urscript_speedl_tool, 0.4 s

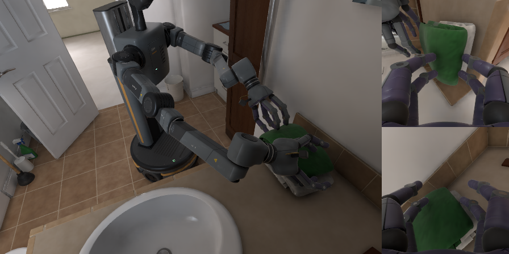R 353 550 385, 91 41 3, -19 49 -85, 100, tips 22 -60 176, 22 59 176, -22 45 176, -22 -52 176. L 288 561 586, 39 57 -72, -20 82 54, 56, tips 22 46 176, 22 -29 175, -22 -27 175, -22 42 176. Camera 675, -6 68 74, 100 9 0

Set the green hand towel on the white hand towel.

speedl(in_tool([0.015, 0.009, 0.002, -0.05, 0.05, -0.02]), a=5) # right
rq_move(69) # right
set_thumb([0.000, -0.012, 0.000]) # right
set_index([0.000, 0.012, 0.000]) # right
set_middle([0.000, 0.048, -0.001]) # right
set_ring([0.000, -0.022, 0.000]) # right
speedl(in_tool([0.001, -0.012, 0.014, 0.07, 0.01, -0.01]), a=5) # left
rq_move(177) # left
set_thumb([0.000, -0.003, 0.000]) # left
set_index([0.000, 0.003, -0.001]) # left
set_middle([0.000, 0.002, -0.002]) # left
set_ring([0.000, 0.000, 0.000]) # left
